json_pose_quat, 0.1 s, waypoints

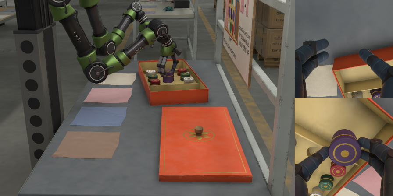R 520 22 933, -1 0 -100, -62 -79 1, 44, tips 0 -31 145, 12 30 147, -12 31 146. L 344 579 943, 0 1 -100, 100 -10 0, 50, tips 0 34 145, 12 -33 147, -12 -33 147. Base. Camera 656 -1844 1480, -12 93 -34, 99 12 -2
{"right": {"position": [0.520, 0.022, 0.933], "rotation": [0.004, 0.945, -0.326, -0.004], "gripper": 0.044, "thumb": [0.000, -0.031, 0.145], "index": [0.012, 0.030, 0.147], "middle": [-0.012, 0.031, 0.146]}, "left": {"position": [0.344, 0.579, 0.943], "rotation": [0.004, -0.740, -0.672, -0.001], "gripper": 0.050, "thumb": [0.000, 0.034, 0.145], "index": [0.012, -0.033, 0.147], "middle": [-0.012, -0.033, 0.147]}, "base": [0.000, 0.000, 0.000]}

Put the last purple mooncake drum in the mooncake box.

{"right": {"position": [0.525, 0.067, 0.932], "rotation": [0.000, 0.955, -0.297, -0.001], "gripper": 0.029, "thumb": [0.000, -0.015, 0.141], "index": [0.012, 0.018, 0.144], "middle": [-0.012, 0.018, 0.144]}, "left": {"position": [0.344, 0.578, 0.944], "rotation": [0.003, -0.742, -0.670, 0.002], "index": [0.012, -0.032, 0.146], "middle": [-0.012, -0.032, 0.146]}}
